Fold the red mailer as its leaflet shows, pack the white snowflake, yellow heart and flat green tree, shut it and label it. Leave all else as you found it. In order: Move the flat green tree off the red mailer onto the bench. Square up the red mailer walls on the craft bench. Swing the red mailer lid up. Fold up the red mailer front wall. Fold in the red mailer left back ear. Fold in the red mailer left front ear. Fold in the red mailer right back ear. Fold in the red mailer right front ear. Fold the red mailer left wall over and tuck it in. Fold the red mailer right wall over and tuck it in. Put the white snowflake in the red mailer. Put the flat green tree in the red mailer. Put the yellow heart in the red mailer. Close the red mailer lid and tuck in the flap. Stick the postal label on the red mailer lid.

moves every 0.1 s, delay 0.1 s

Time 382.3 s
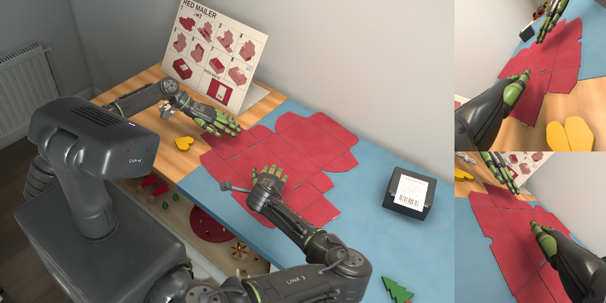C546 R526756450499598520531481593028t556604574i526641600m504653602r483644597l461621588e558696352 L486757514517599496404517521028t555396574i526360601m505347602r482355598l460379588e405704469

L500497498
Rt499500500
hold
L500499498
R500503498 L500503498
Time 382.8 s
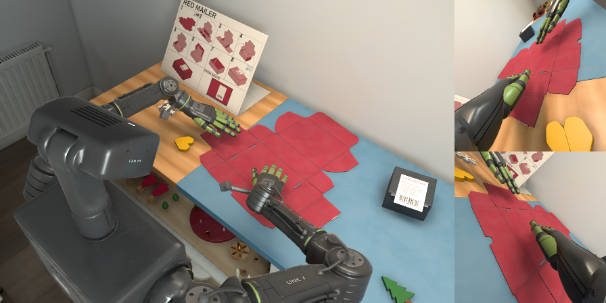C546 R526756450499598520531481593028t555604574i526641600m504653602r483644597l461621588e558696352 L485756513517599496404517521028t555396574i526359601m505347602r482355598l461379588e404704469

R500510498 L499510497
R501516498 L499515497
R500517498 L499516497
R500516498 L499516497500500499500
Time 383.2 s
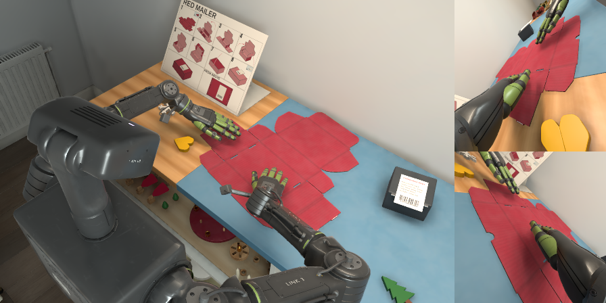C546 R526761450499598520531481593028t555604574i526641600m504653602r483644597l461621588e557698351 L485760513517599496404517521028t555396574i526359601m505347602r482355598l461379588e405706468

R500515498 L499515497
R500511498 L499511498
R500506497r500499501 L500504499
R500504498499500500500m501498502r500499502 Li500498497
